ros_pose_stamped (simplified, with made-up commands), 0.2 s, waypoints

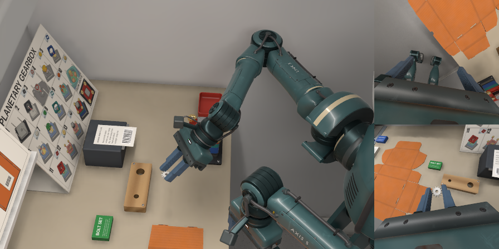R 412 -403 155, 69 -12 -71, -18 -98 0, 26. L 410 -73 247, 0 0 -100, 0 -100 0, 110. Base. Camera 878 372 1268, -39 -58 -72, -84 54 2
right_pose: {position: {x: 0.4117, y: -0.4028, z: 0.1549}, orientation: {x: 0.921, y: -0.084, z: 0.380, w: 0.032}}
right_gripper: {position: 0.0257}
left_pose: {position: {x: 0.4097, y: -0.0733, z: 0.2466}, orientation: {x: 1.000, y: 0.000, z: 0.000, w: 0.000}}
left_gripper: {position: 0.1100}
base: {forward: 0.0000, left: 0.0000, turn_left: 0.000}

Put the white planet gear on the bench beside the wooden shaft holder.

right_pose: {position: {x: 0.4134, y: -0.4040, z: 0.1319}, orientation: {x: 0.921, y: -0.084, z: 0.380, w: 0.032}}
right_gripper: {position: 0.0146}
left_pose: {position: {x: 0.4099, y: -0.0733, z: 0.2465}, orientation: {x: 1.000, y: 0.000, z: 0.000, w: 0.000}}
base: {forward: 0.0001, left: 0.0000, turn_left: 0.000}
